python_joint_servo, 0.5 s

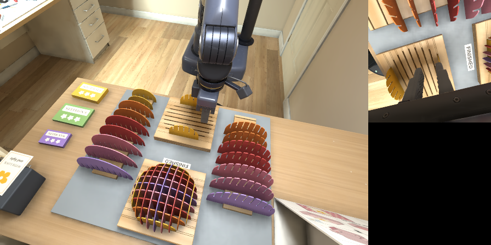R joints -8 34 88 0 59 -82, 503 62 992, 0 0 -100, 100 0 0, 24. Torso joints 542. Base. Camera 879 85 1441, -59 -14 -80, -25 97 2
arm.servo_j([-0.140, 0.585, 1.536, -0.004, 1.021, -1.433])
arm.gripper.move(0.024)
torso.move(0.542)
base.move(0.000, 0.000, 0.000)

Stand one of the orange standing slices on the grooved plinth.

arm.servo_j([-0.400, 0.582, 1.549, 0.000, 1.012, -1.176])
